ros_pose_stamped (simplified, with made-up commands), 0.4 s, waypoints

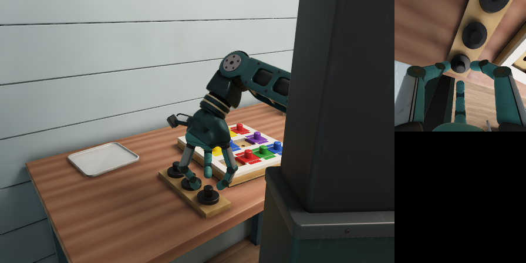R 185 169 66, 1 0 -100, 43 -90 0, 44, tips 0 -30 152, 26 15 152, -26 15 152. Base. Camera -386 212 411, 93 -3 -37, -4 -100 0
pose: {position: {x: 0.1854, y: 0.1686, z: 0.0664}, orientation: {x: 0.975, y: 0.222, z: 0.003, w: 0.001}}
gripper: {position: 0.0437}
thumb: {thumb_x: 0.0000, thumb_y: -0.0298, thumb_z: 0.1523}
index: {index_x: 0.0261, index_y: 0.0151, index_z: 0.1524}
middle: {middle_x: -0.0264, middle_y: 0.0153, middle_z: 0.1520}
base: {forward: 0.0000, left: 0.0000, turn_left: 0.000}

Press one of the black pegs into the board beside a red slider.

pose: {position: {x: 0.1858, y: 0.1682, z: 0.0573}, orientation: {x: 0.975, y: 0.220, z: 0.002, w: -0.001}}
gripper: {position: 0.0379}
thumb: {thumb_x: 0.0000, thumb_y: -0.0248, thumb_z: 0.1523}
index: {index_x: 0.0216, index_y: 0.0126, index_z: 0.1524}
middle: {middle_x: -0.0229, middle_y: 0.0128, middle_z: 0.1520}
base: {forward: 0.0002, left: 0.0000, turn_left: 0.000}
